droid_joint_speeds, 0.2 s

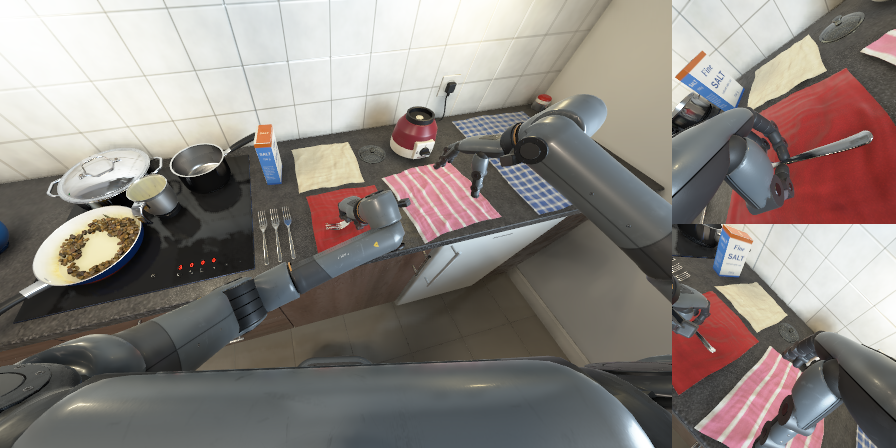R joints 8 71 -2 122 71 -68 10, 535 -321 1119, -1 1 -100, 90 43 0, 96, tips 17 -13 122, 29 106 123, 6 107 125, -18 107 121. L joints 34 -1 -58 79 -9 -98 92, 536 -74 936, 1 0 -100, -87 -50 -1, 0, tips 16 -36 107, 25 -53 109, 6 -44 65, -13 -41 58. Torso joints 776. Base. Head -2 55. Camera 122 -3 1520, 57 -2 -82, -3 -100 0

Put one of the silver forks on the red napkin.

[-0.01, 0.00, 0.01, 0.00, 0.01, 0.00, -0.01, 0.00, 0.000, 0.000, 0.000, 0.000, 0.000, 0.000, 0.000, 0.000, 0.000, 0.000, 0.000, 0.000, 0.00, -0.01, 0.00, -0.01, 0.00, 0.00, 0.00, 1.00, 0.000, 0.000, 0.000, 0.000, 0.000, 0.000, 0.000, 0.000, 0.000, 0.000, 0.000, 0.000, 0.000, 0.000, 0.000, 0.00, 0.00, 0.00]
